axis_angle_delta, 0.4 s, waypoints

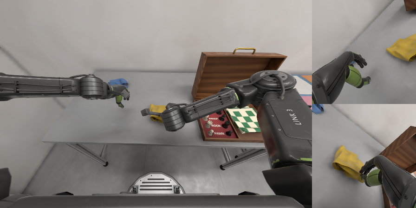R 410 -70 67, 11 -3 -99, 96 -24 12, 0, tips 15 44 122, 23 56 125, 6 55 124, -10 43 56, -22 42 51. L 473 169 123, 6 -1 -100, -98 21 -6, 37, tips 15 -21 124, 24 -73 125, 7 -73 125, -10 -41 65, -21 -39 59. Base. Head 0 49. Camera 100 1 531, 66 0 -75, 0 -100 0

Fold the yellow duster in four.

right position: 0.1 0.3 1.7; rotation: 0.11 0.34 0.93 1.8; thumb: 0.2 1.4 -0.6; index: -0.2 -0.9 -0.4; middle: -0.1 -0.6 -0.3; ring: 0.0 -0.1 0.0; little: 0.0 0.0 0.0
left position: 0.0 0.0 0.0; gripper: 3.8; thumb: -0.1 -0.1 0.0; index: 0.0 0.0 0.0; middle: 0.0 0.0 0.0; ring: 0.0 0.0 0.0; little: 0.0 0.0 0.0
base: 0.0 0.0 0.0
